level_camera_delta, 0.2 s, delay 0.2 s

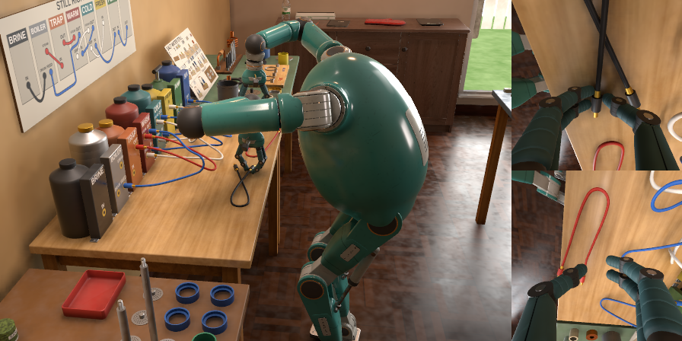R -22 669 1853, -5 100 4, -99 -5 -13, 27, tips 0 -23 145, 12 21 147, -12 21 147. L -32 804 1602, -3 100 7, -95 -5 32, 13, tips 0 17 145, 12 -11 146, -12 -15 146. Base. Camera 821, -1 45 89, 100 2 0

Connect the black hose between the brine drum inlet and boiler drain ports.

R500500500500500500499t500500500i500500500m500500500 L499502500500500500487t500486494i500509496m500511496 B500500500
